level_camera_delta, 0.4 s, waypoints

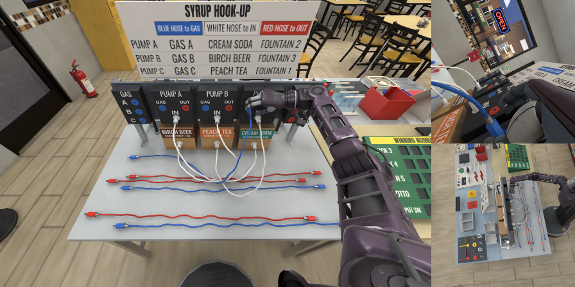R 141 381 502, -56 74 37, -81 -57 -9, 43, tips 13 11 105, 20 67 105, 5 67 105, -9 34 55, -18 34 49. Base. Head -9 49. Camera 661, 0 75 66, 100 0 0

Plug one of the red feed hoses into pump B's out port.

R502455462468516498501t500500500i499500500m500501500r500499501l500500500 B500500500 E500500
